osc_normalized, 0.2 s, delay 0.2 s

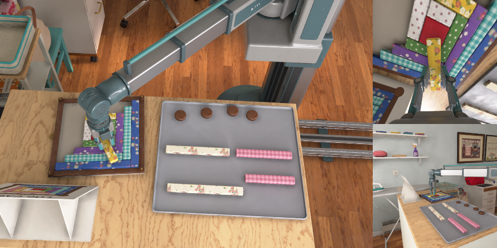R 634 608 66, 0 0 -100, -86 -51 0, 27. Camera 373 1256 1220, -1 -54 -84, -100 -3 3

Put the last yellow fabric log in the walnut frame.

[0.209, -0.138, -0.012, 0.009, 0.004, -0.196, 0.65]
